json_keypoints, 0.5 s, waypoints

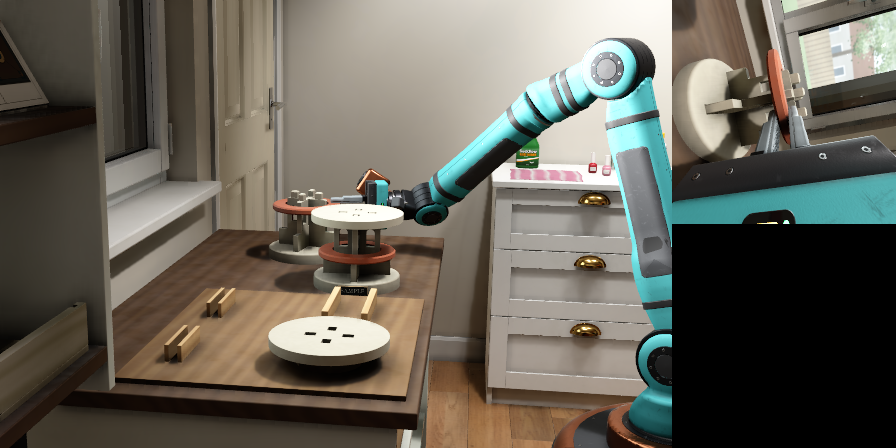R 843 -21 118, 85 53 0, 0 0 100, 14. Camera -46 1871 515, 42 -89 -21, -90 -43 1
{"arm": {"points": [741.0, -84.7, 118.5, 842.6, -20.8, 101.6, 842.6, -20.8, 135.2]}}

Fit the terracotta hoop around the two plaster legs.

{"arm": {"points": [740.3, -85.0, 69.8, 841.8, -20.9, 59.8, 841.8, -20.9, 79.8]}}
